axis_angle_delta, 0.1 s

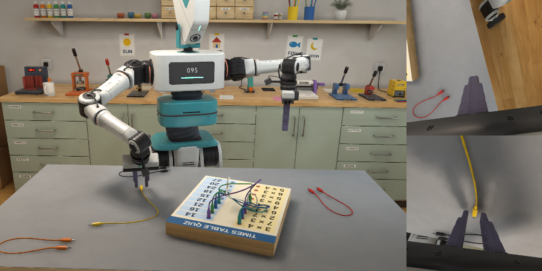R 377 -263 29, -54 4 -84, -7 -100 0, 28. L 360 356 211, 0 0 -100, -91 42 0, 0. Base. Camera 1744 -385 660, -92 25 -30, 26 97 1

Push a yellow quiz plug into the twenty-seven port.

right position: 0.0 -0.1 -1.3; rotation: -0.43 -0.22 0.88 0.4
left position: 0.0 0.0 0.0
base: 0.0 0.0 0.0
